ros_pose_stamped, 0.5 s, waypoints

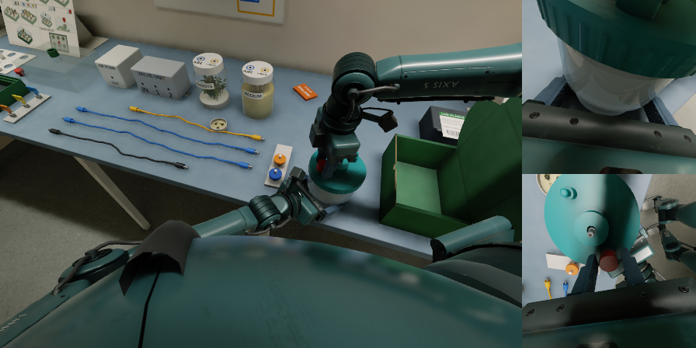R 372 -260 998, 0 0 -100, -98 18 0, 35. L 373 -289 871, 22 -90 -37, -97 -24 1, 97. Base. Head -18 54. Camera 99 -23 1416, 56 -18 -80, -31 -95 0
right_pose: {position: {x: 0.3722, y: -0.2598, z: 0.9977}, orientation: {x: 0.639, y: -0.770, z: -0.002, w: 0.001}}
right_gripper: {position: 0.0353}
left_pose: {position: {x: 0.3731, y: -0.2892, z: 0.8709}, orientation: {x: 0.655, y: -0.507, z: 0.440, w: 0.347}}
left_gripper: {position: 0.0965}
base: {forward: 0.0000, left: 0.0000, turn_left: 0.000}
head: {pan: -0.314, tilt: 0.935}

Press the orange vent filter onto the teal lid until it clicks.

right_pose: {position: {x: 0.3730, y: -0.2600, z: 1.0216}, orientation: {x: 0.635, y: -0.773, z: -0.003, w: 0.002}}
right_gripper: {position: 0.0256}
left_pose: {position: {x: 0.3727, y: -0.2896, z: 0.8708}, orientation: {x: 0.659, y: -0.505, z: 0.439, w: 0.345}}
left_gripper: {position: 0.0869}
base: {forward: 0.0001, left: -0.0001, turn_left: 0.000}
